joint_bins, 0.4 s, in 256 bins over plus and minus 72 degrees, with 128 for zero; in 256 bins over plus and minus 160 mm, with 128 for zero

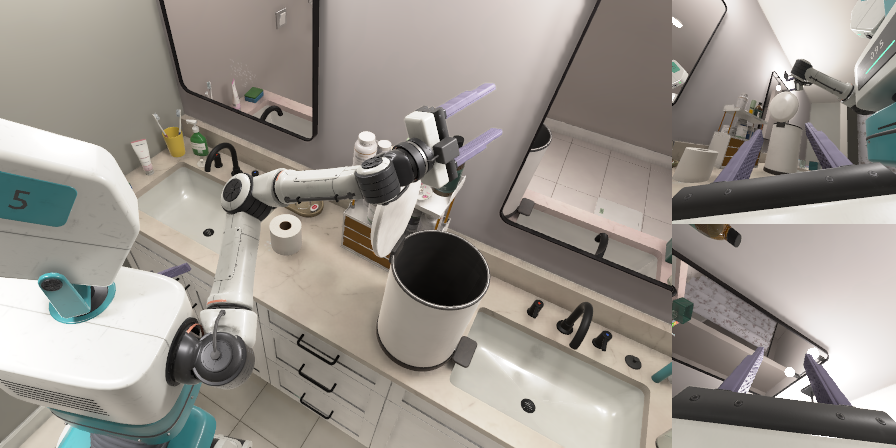R joints 108 -11 57 105 -34 -62 1, 468 -626 693, 72 -67 16, 19 41 89, 74. L joints 27 48 -81 96 22 65 -142, 337 36 163, 18 -84 51, -95 -2 30, 78. Torso joints 391. Camera -239 -463 1104, 67 10 -73, 19 -98 4

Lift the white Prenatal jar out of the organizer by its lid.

121 129 116 131 125 107 95 148 121 102 130 102 128 142 120 155 128
